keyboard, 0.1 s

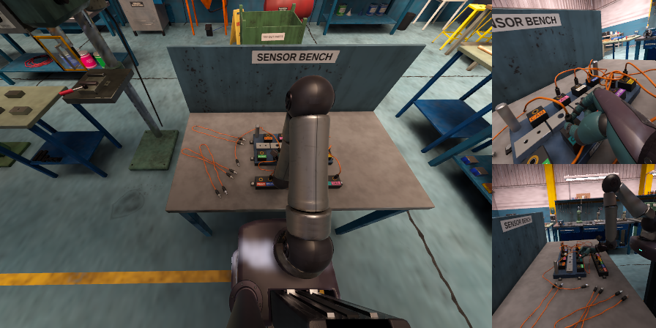R 172 679 512, -30 62 72, 85 -18 50, 1, tips 19 37 124, 16 59 125, 6 45 63, -10 43 56, -22 42 51. Base. Head 0 57. Camera 763, 0 84 54, 100 0 0

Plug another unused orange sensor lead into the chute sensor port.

> x1
